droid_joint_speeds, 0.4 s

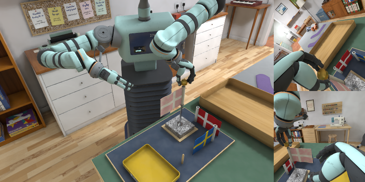R joints 55 75 -34 117 -85 50 -152, 465 -129 300, -26 73 -63, 93 36 4, 38, tips 13 14 105, 18 65 105, 4 64 105. L joints 130 33 -111 83 -106 133 -60, 473 100 283, 0 0 -100, 33 -95 0, 31, tips 13 -17 104, 20 -61 105, 5 -61 106. Torso joints 228. Base. Camera 1079 -129 689, -82 4 -57, 10 99 -6

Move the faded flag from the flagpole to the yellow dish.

[0.31, -0.31, -0.28, -0.27, -0.08, 0.34, -0.39, 0.53, 0.000, 0.000, 0.000, 0.000, 0.000, 0.000, 0.000, 0.000, 0.000, 0.16, 0.35, 0.09, 0.91, -0.43, -0.91, -0.70, 0.61, 0.000, 0.000, 0.000, 0.000, 0.000, 0.000, 0.000, 0.000, 0.000, 0.000, 0.000, 0.000, 0.000]
